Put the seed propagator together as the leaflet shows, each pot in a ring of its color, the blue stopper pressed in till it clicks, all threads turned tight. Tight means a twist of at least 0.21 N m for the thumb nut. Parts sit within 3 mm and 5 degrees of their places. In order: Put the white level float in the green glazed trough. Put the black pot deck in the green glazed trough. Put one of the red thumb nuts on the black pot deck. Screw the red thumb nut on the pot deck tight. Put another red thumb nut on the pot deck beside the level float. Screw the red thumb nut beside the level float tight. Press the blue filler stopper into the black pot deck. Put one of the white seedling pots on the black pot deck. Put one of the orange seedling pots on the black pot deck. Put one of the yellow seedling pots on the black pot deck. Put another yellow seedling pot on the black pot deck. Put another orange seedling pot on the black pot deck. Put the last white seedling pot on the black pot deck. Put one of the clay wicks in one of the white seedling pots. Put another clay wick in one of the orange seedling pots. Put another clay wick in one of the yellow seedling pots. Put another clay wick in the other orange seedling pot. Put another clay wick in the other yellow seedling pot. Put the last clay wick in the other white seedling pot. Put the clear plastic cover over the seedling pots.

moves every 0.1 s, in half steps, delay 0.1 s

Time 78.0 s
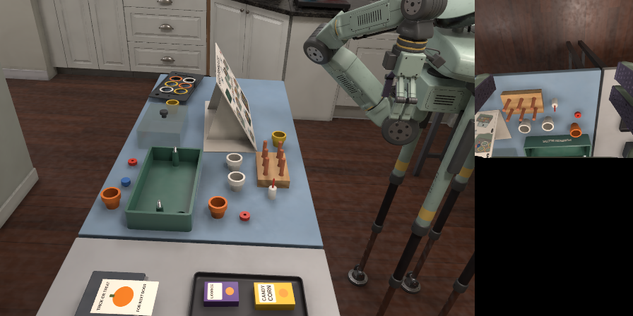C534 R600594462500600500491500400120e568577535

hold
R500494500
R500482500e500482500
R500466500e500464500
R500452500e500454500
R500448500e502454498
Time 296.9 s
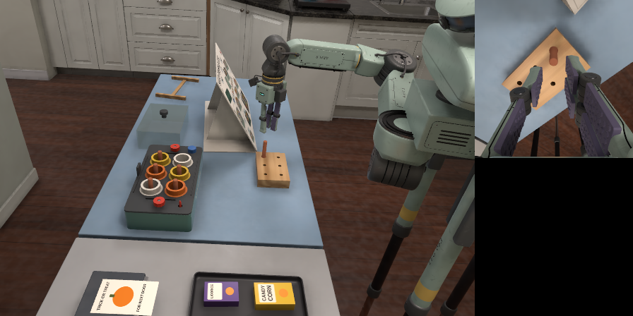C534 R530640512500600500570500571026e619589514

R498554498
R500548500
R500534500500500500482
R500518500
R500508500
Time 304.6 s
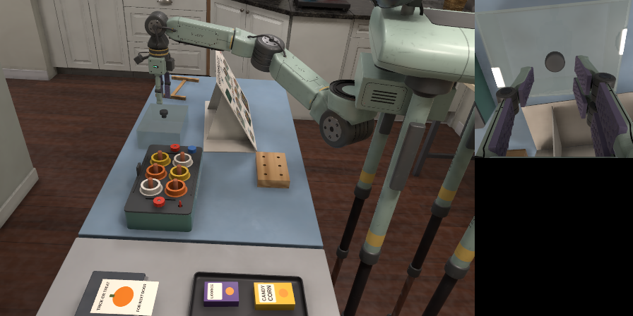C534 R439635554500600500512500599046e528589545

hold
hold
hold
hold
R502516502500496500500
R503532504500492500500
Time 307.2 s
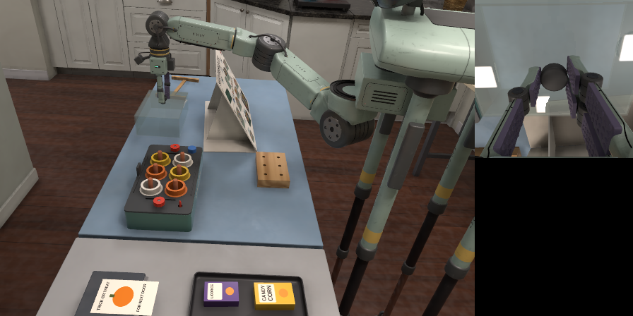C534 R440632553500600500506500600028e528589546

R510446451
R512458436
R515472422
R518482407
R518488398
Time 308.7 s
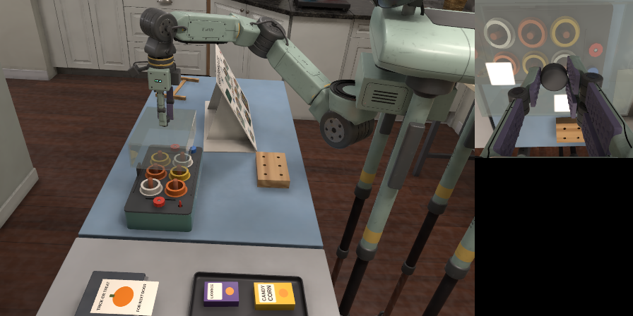C534 R454617478499600500505500600028e524575534

R509522453
R505518476
hold
R500498500500498500500
hold
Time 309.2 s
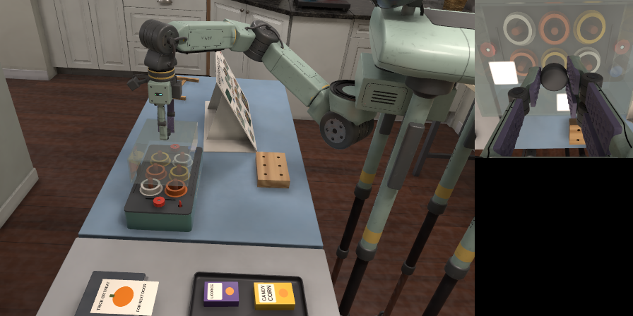C534 R456621469500600500505500600028e519576531

hold
hold
R500520502
R500542502
R498550502
R500542500
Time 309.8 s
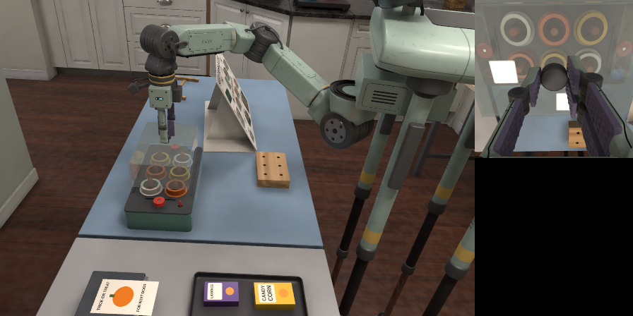C534 R456625469500600500504500600028e519578532

R500524500
hold
hold
hold
R502502500
R502506500
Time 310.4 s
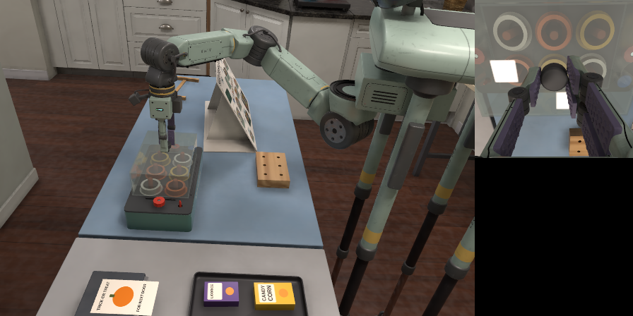C534 R455631470500600500504500600028e519581533

R500508500
R500508500
hold
hold
R500500500500500500512
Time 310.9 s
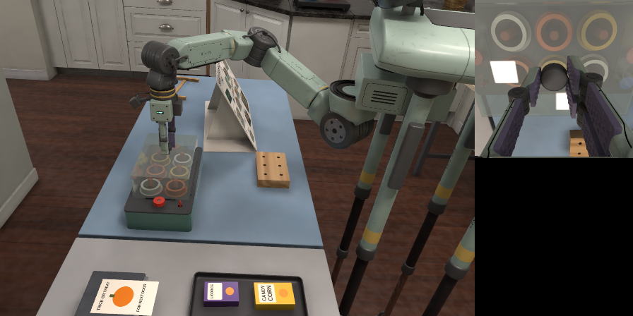C534 R456633469500600500504500600028e519582534

hold
hold
hold
R500498500
R500478500
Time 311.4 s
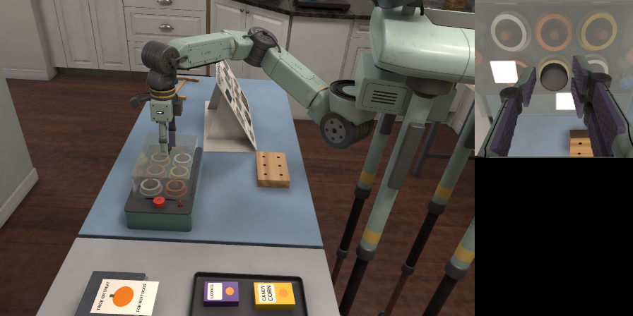C534 R456633469500600500504500600040e519582534

R504456499500500498530
R520440500
R537434503500500500500
R556432505
R566438503
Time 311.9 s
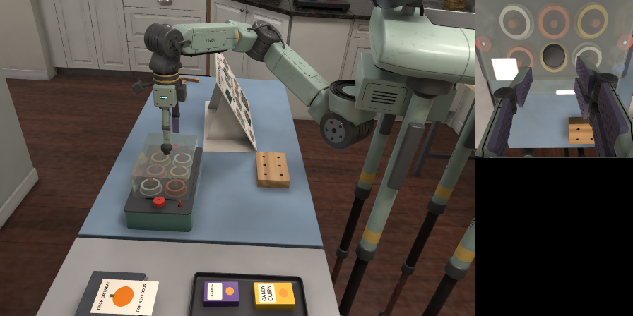C534 R460621470500600500504500600053e522576533

R560452502
R545468501
R525484501
hold
R500500500
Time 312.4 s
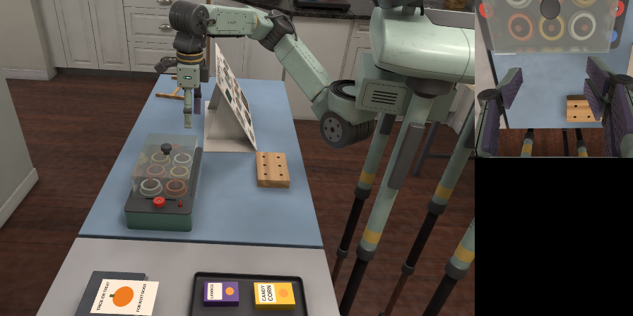C534 R473609470500600500504500600070e531570537

hold
hold
hold
R500500500
hold
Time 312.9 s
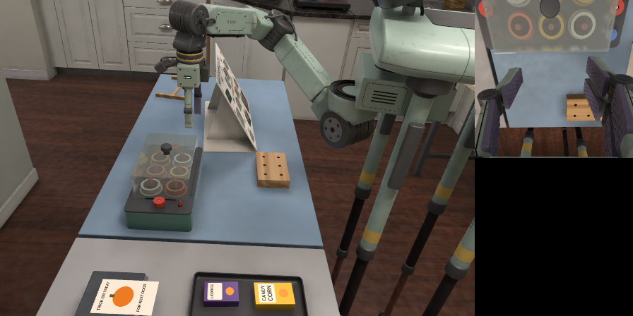C534 R473609470500600500504500600070e530570537

hold
hold
hold
hold
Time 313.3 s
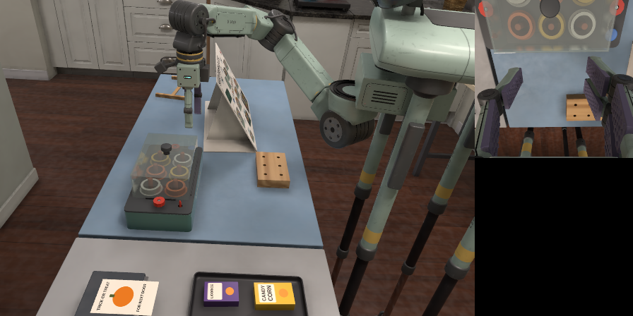C534 R473609470500600500504500600070e530570537

hold
hold
hold
hold
hold
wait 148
done
